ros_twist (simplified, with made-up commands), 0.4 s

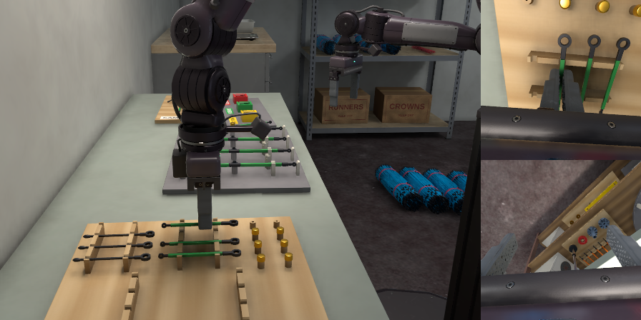R 352 -148 81, 0 0 -100, 0 100 0, 110. L 183 621 55, 0 0 -100, -68 73 0, 4. Base. Camera -298 1130 412, 59 -73 -35, -78 -63 0

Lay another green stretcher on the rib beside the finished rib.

right_twist: {linear: {x: 0.000, y: 0.000, z: 0.000}, angular: {x: 0.00, y: 0.00, z: 0.00}}
right_gripper: {position: 0.110}
left_twist: {linear: {x: 0.042, y: -0.074, z: 0.064}, angular: {x: 0.00, y: 0.00, z: -0.49}}
left_gripper: {position: 0.000}
cmd_vel: {linear: {x: 0.000, y: 0.000}, angular: {z: 0.000}}
